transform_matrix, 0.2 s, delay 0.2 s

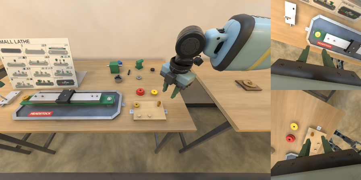R 471 -150 141, 0 0 -100, -81 -59 0, 37. L 469 580 189, 1 0 -100, 12 -99 1, 42. Base. Head 0 46. Camera 198 0 441, 69 0 -72, 0 -100 0
right matrix: 0.588 -0.809 -0.001 0.471 -0.809 -0.588 0.004 -0.150 -0.004 -0.002 -1.000 0.141; gripper: 0.037
left matrix: 0.992 0.123 0.009 0.469 0.123 -0.992 -0.004 0.580 0.008 0.005 -1.000 0.189; gripper: 0.042
base: 0.000 0.000 0.000
head: 0.001 0.808

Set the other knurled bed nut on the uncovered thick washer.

right matrix: 0.653 -0.758 -0.002 0.474 -0.758 -0.653 0.007 -0.055 -0.007 -0.002 -1.000 0.113
left matrix: 0.992 0.123 0.008 0.469 0.123 -0.992 -0.005 0.579 0.007 0.006 -1.000 0.190
